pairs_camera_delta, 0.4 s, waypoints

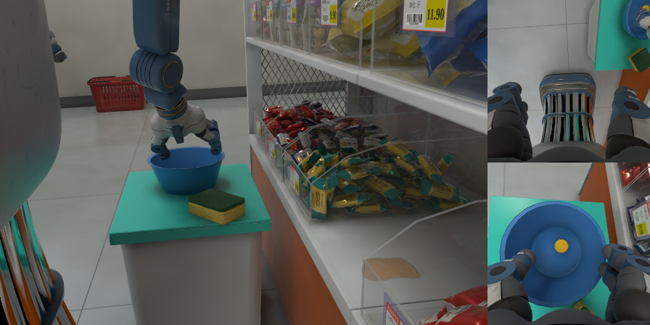R -116 -34 1009, 17 59 79, 98 -20 -6, 85, tips 0 -55 116, 15 53 118, -16 54 118. L -387 -184 803, 4 95 30, 99 -8 11, 115, tips 0 72 116, 15 -71 117, -15 -71 117. Camera 349, -4 -95 -30

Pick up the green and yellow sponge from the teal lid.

R: position x=+14 y=-4 z=-53 rotation rx=+5.1 ry=+13.1 rz=+1.5 grip=+29 thumb thumb_x=+0 thumb_y=-16 thumb_z=+0 index index_x=+0 index_y=+18 index_z=-1 middle middle_x=+0 middle_y=+17 middle_z=-1 | L: position x=+0 y=+0 z=+0 rotation rx=+0.1 ry=+0.0 rz=+0.0
